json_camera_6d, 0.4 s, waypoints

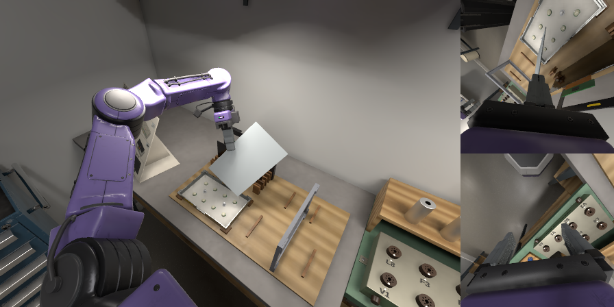R 442 348 300, 0 74 67, -23 -65 72, 94. L 2 -23 721, 19 95 25, 19 -29 94, 1. Base. Camera 701, 0 -74 -67
{"right": {"position": [0.442, 0.348, 0.300], "rotation": [-0.974, 0.151, -0.168, -0.226, -0.651, 0.725], "gripper": 0.094}, "left": {"position": [0.002, -0.023, 0.721], "rotation": [-0.962, 0.134, 0.237, 0.191, -0.288, 0.939], "gripper": 0.001}, "base": [0.000, 0.000, 0.000]}

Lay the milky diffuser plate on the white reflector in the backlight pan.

{"right": {"position": [0.442, 0.348, 0.300], "rotation": [-0.974, 0.151, -0.167, -0.226, -0.651, 0.725], "gripper": 0.094}, "left": {"position": [-0.031, 0.031, 0.706], "rotation": [-0.791, 0.610, 0.051, 0.067, 0.003, 0.998], "gripper": 0.000}, "base": [0.000, 0.000, 0.000]}
